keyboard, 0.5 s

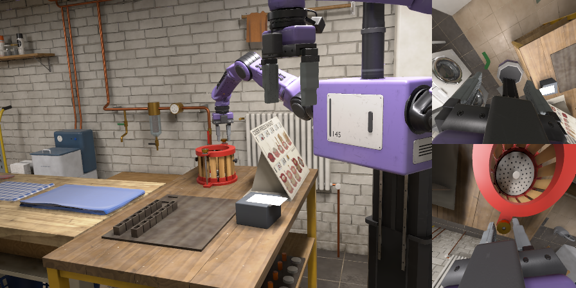R 18 322 1822, 0 100 -1, -99 0 -15, 38. L 132 58 721, 0 100 0, -49 0 87, 94. Base. Camera 494, -1 19 98, 100 6 0

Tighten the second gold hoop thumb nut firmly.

R> f1 e1 x38
